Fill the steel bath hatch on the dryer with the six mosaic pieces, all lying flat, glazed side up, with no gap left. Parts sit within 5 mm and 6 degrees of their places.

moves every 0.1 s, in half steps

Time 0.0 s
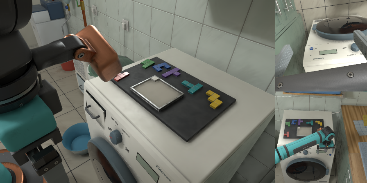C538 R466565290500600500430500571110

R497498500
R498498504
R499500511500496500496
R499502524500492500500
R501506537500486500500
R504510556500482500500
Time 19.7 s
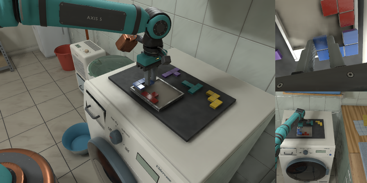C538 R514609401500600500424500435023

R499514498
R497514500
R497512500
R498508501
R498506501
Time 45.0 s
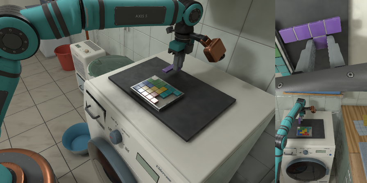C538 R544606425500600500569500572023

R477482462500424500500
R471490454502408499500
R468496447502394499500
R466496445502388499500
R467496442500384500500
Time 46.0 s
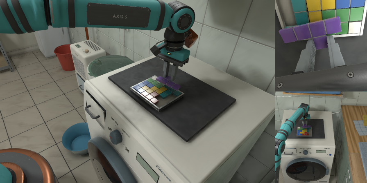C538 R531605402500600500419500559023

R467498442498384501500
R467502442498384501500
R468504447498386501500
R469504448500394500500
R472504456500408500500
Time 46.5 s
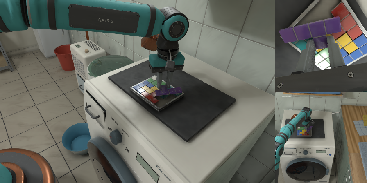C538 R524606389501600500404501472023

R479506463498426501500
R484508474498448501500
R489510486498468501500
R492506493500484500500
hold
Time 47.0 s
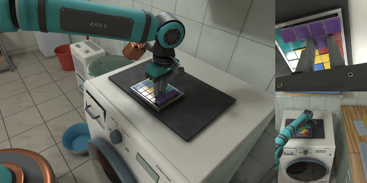C538 R521608383500600500423500436023

hold
hold
R497502500
R497508500500498500500
R497512500
R497512500
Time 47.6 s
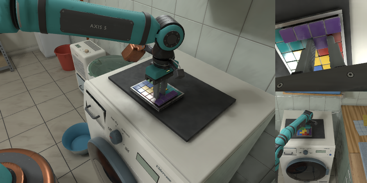C538 R521610383500600500424500435023

R497508500
R497504500
R497502500
R497500500500500500510
R497498500500500500506
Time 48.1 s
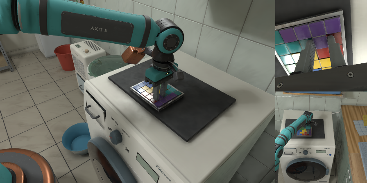C538 R521612383500600500424500435032

hold
hold
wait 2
R498484501
R497468500499500498533
R496446495
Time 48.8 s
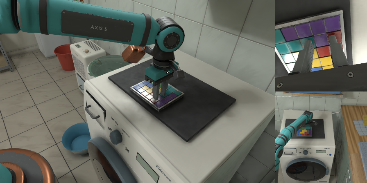C538 R521610383500600500424500435039

R496432488500500500540
R498420478500500500533
R498414471500500500531
R497416467
R497424467
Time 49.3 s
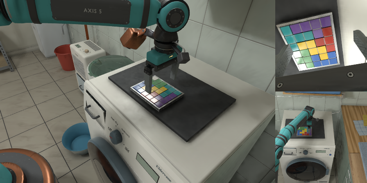C538 R521593378500600500424500435110

R499442473
R498462481
R497480490
hold
hold
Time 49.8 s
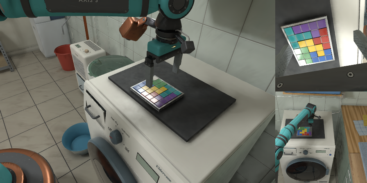C538 R521584374500600500424500435110

hold
hold
hold
hold
hold
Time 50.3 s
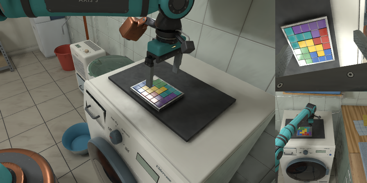C538 R521584374500600500424500435110

hold
hold
hold
hold
hold
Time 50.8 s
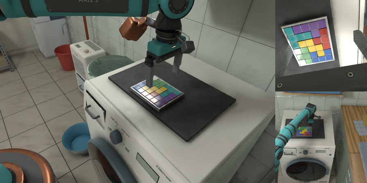C538 R521584374500600500424500435110

done
